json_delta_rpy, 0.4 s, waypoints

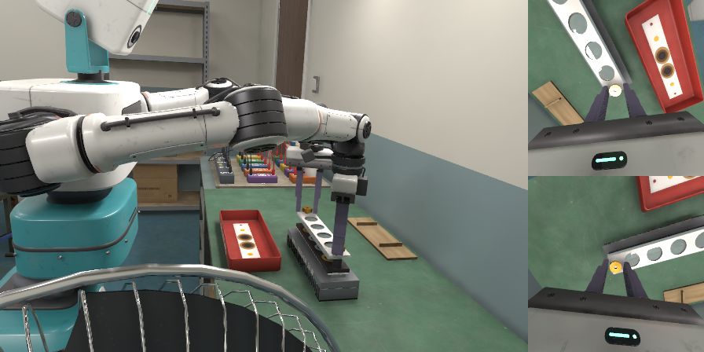R 578 -38 121, 0 0 -100, 39 92 0, 35. L 569 205 120, 0 0 -100, -95 31 0, 35. Base. Camera 283 -799 483, 15 95 -26, 99 -14 5

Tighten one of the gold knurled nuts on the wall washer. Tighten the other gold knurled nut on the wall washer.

{"right": {"position": {"x": 0.2, "y": -0.2, "z": -0.1}, "rotation": {"roll": 0.2, "pitch": -0.2, "yaw": 50.8}}, "left": {"position": {"x": -0.2, "y": 0.1, "z": 0.1}, "rotation": {"roll": 0.1, "pitch": 0.1, "yaw": 50.7}}, "base": {"forward": -0.3, "left": 0.1, "turn_left": 0.0}}
